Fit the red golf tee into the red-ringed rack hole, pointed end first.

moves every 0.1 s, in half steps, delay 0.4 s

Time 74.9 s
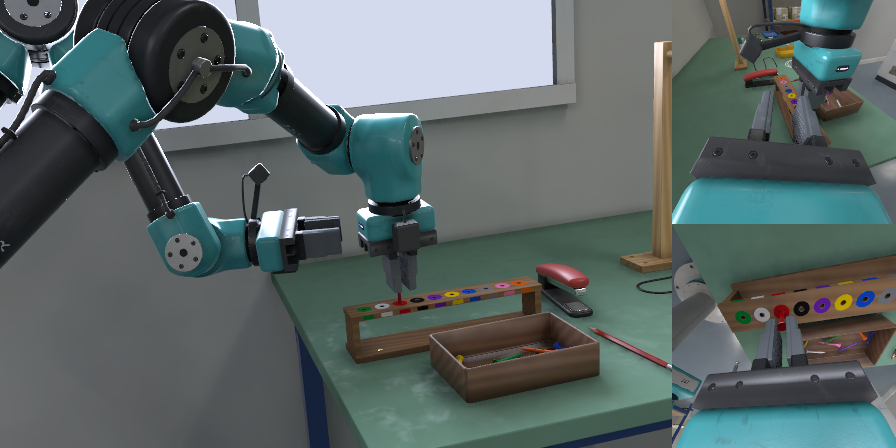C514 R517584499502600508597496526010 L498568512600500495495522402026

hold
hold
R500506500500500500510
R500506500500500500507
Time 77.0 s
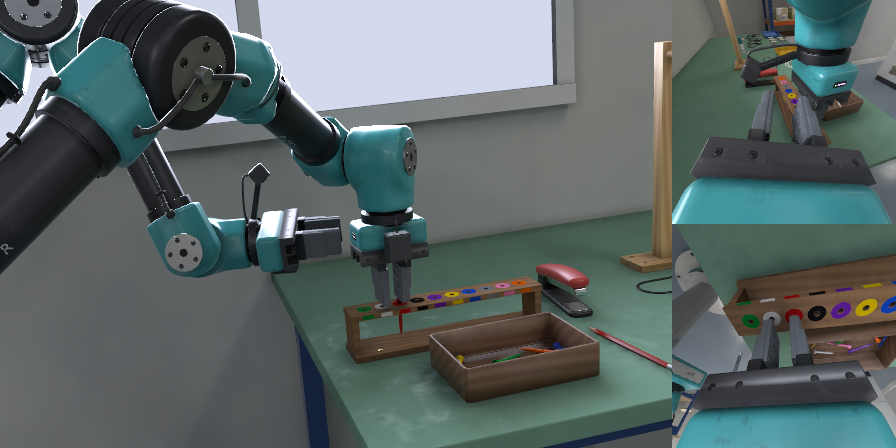C514 R514586498500600500597500526017 L498568512600500495495522402026

R500478500
hold
hold
hold
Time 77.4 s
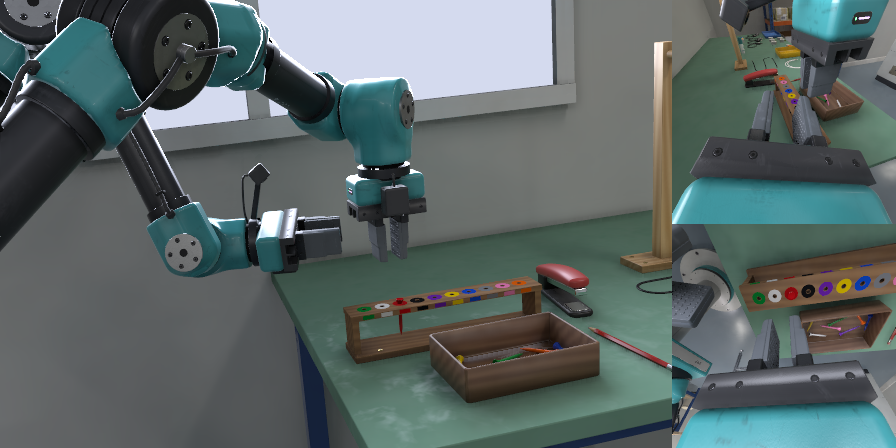C514 R514570498500600500597500526017 L498568512600500495495522402026

hold
hold
hold
hold
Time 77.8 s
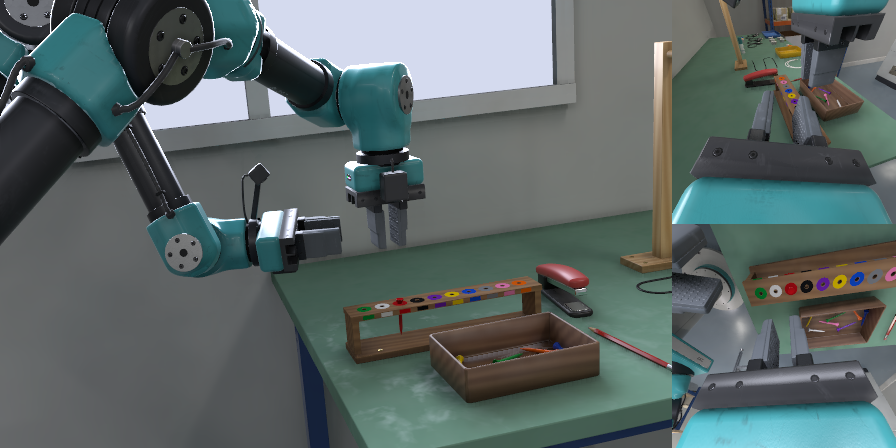C514 R514567498500600500597500526017 L498568512600500495495522402026

hold
hold
hold
hold
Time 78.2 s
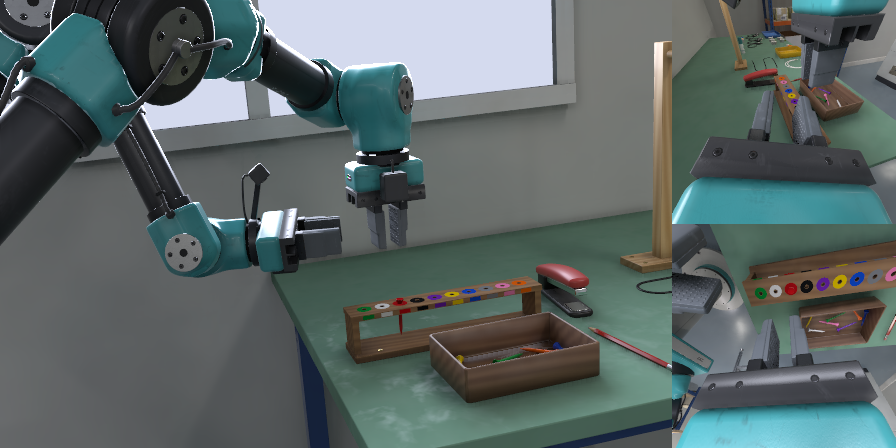C514 R514567498500600500597500526017 L498568512600500495495522402026

hold
hold
hold
hold
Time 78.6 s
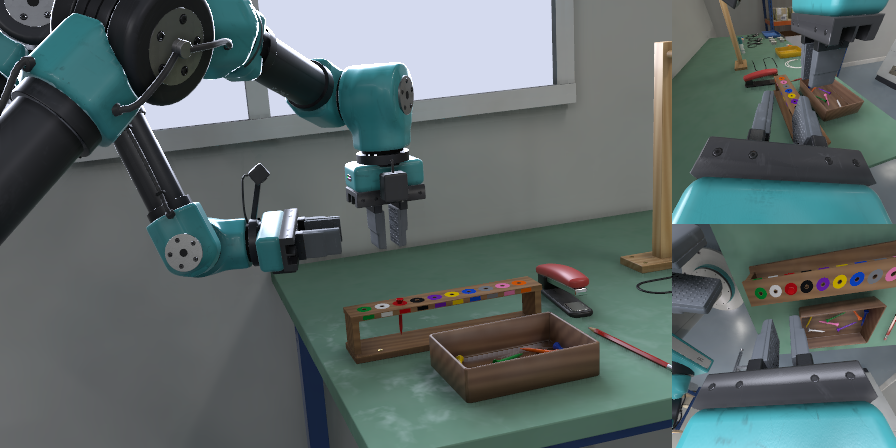C514 R514567498500600500597500526017 L498568512600500495495522402026

done
